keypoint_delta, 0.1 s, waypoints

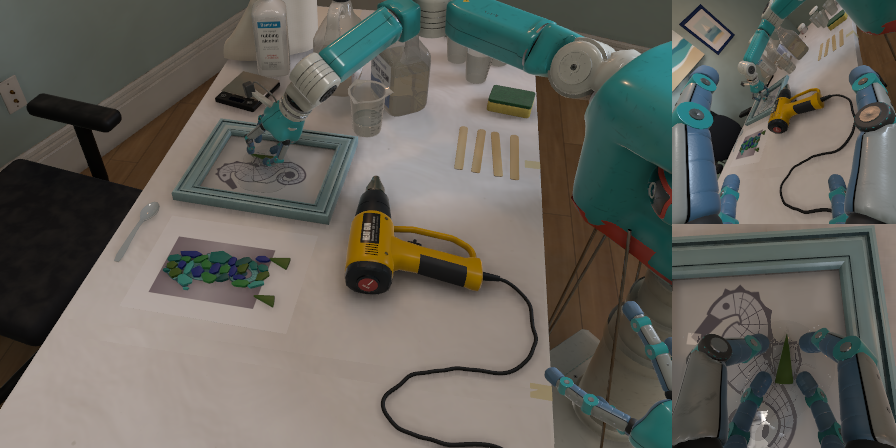R -157 746 981, -52 84 16, 78 39 50, 37, tips 0 -26 123, 26 0 123, 0 25 123, -25 0 123. L 292 567 365, -27 15 95, 96 3 27, 126, tips 0 73 123, 73 0 123, 0 -73 123, -73 0 123. Camera 778, -1 70 72, 100 1 0

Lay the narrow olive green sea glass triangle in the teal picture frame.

R499499500503501503496497498t500500500i499500500m500500500r499500500 L501500500
